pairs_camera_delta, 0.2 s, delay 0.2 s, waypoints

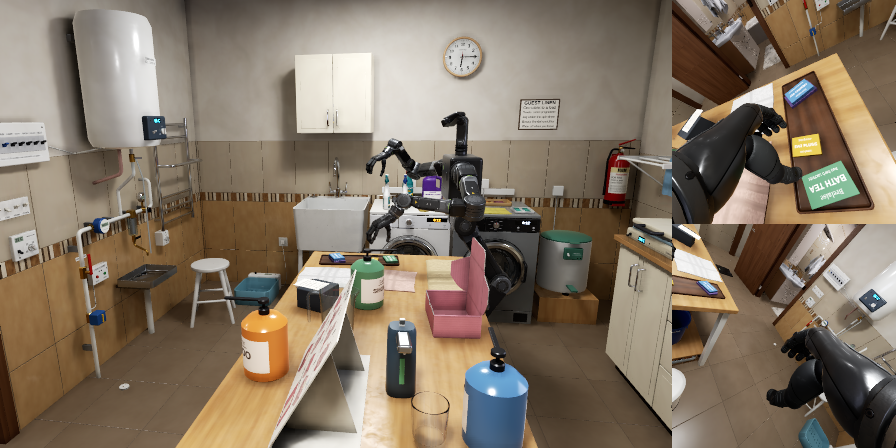R 241 -307 2713, -21 97 9, -84 -13 -53, 64, tips 15 7 124, 21 87 125, 4 86 125, -12 88 121, -27 89 109. L 203 74 2125, -4 94 34, 99 -2 15, 69, tips 15 -5 125, 21 -88 125, 4 -89 125, -13 -89 121, -27 -89 109. Base. Camera 1537, -1 -97 -23

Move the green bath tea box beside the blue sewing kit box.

R: position x=+0 y=+0 z=+1 rotation rx=+0.1 ry=-0.4 rz=+0.0 thumb thumb_x=+0 thumb_y=+0 thumb_z=+0 index index_x=+0 index_y=+1 index_z=+0 middle middle_x=+0 middle_y=+0 middle_z=+0 ring ring_x=+0 ring_y=+0 ring_z=+0 little little_x=-1 little_y=+0 little_z=+0 | L: position x=+62 y=+19 z=-5 rotation rx=+0.1 ry=+3.2 rz=-0.1 grip=+1 thumb thumb_x=+0 thumb_y=+1 thumb_z=+0 index index_x=+0 index_y=+1 index_z=+0 middle middle_x=+0 middle_y=+0 middle_z=+0 ring ring_x=+0 ring_y=+1 ring_z=+0 little little_x=+0 little_y=-1 little_z=+0 | base forward=+0 left=+0 turn_left=+0.0
